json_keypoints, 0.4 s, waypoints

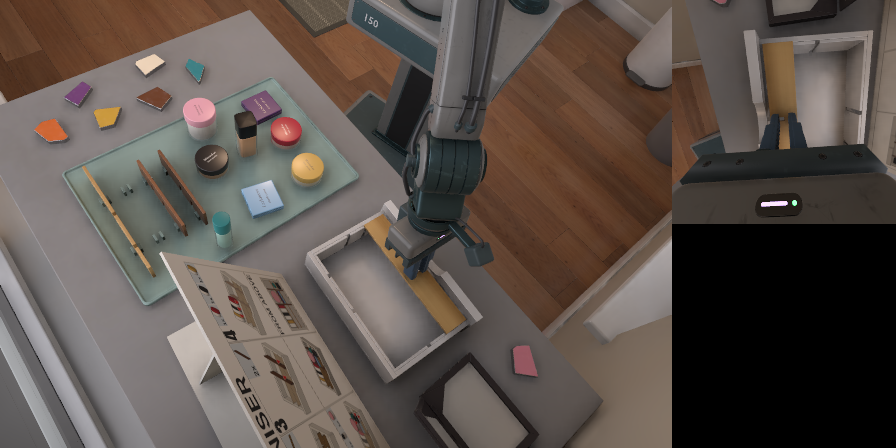R 556 296 69, 8 20 -98, 96 -29 2, 12. Camera 904 291 721, -44 -18 -88, -60 78 14
{"arm": {"points": [546.3, 272.8, 185.8, 540.8, 301.2, 68.2, 571.4, 291.8, 68.9]}}

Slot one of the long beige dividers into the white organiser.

{"arm": {"points": [593.9, 257.3, 185.5, 588.6, 285.7, 68.0, 619.1, 276.3, 68.6]}}
